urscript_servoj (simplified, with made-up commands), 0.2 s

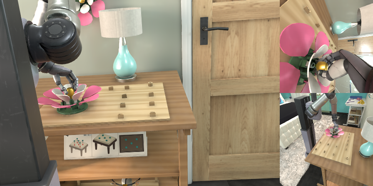R joints 136 1 39 129 -81 -73 132, 385 -98 887, -27 -33 -90, 78 -63 -1, 23, tips 12 21 104, 18 58 106, 3 57 105, -10 52 102. Torso joints 747. Base. Camera -649 -340 1237, 94 -3 -35, -6 -100 -7
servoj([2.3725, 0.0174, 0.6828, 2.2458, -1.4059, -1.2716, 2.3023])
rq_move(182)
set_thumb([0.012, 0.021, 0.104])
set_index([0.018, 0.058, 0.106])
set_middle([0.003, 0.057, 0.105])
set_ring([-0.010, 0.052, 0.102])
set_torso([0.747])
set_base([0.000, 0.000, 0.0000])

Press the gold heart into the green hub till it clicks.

servoj([2.3504, 0.0040, 0.6689, 2.2390, -1.4243, -1.2600, 2.3211])
rq_move(229)
set_thumb([0.014, 0.041, 0.099])
set_index([0.017, 0.044, 0.102])
set_middle([0.004, 0.051, 0.103])
